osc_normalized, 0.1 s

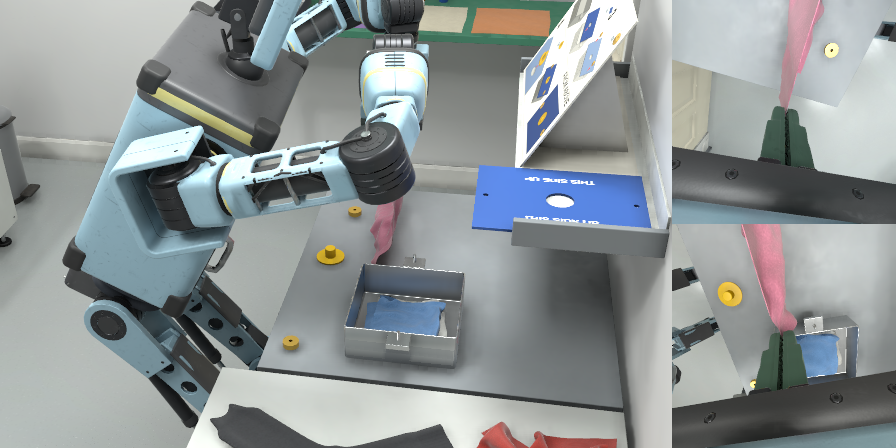R 385 13 252, 0 0 -100, 100 -1 0, 2. L 381 276 250, 0 0 -100, -100 -1 0, 2. Base. Camera 498 -1455 1041, -13 84 -53, 99 13 -2

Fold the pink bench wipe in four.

[0.036, 0.001, -0.037, 0.000, 0.000, 0.000, 1.00, 0.041, 0.001, -0.033, 0.000, 0.000, 0.000, 0.90, 0.000, 0.000, 0.000]
